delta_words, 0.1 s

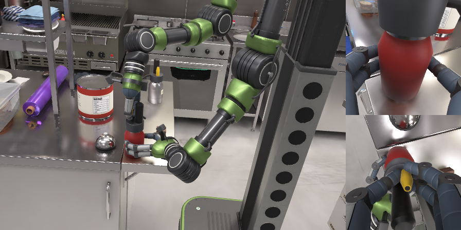R -93 501 901, -4 99 10, 12 -10 99, 0, tips 0 -9 144, 12 9 145, -12 4 143. L -74 596 895, -85 17 49, 50 0 87, 57, tips 0 38 145, 12 -36 146, -12 -36 146. Base. Camera 652, 4 48 88, 100 -9 0

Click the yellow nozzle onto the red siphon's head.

R right 2 down 12 away 3 tipaway 0t500509497i500489495m500498499 L down 1 tipaway 0 close 15t500474494i500521496m500521496 B500500500
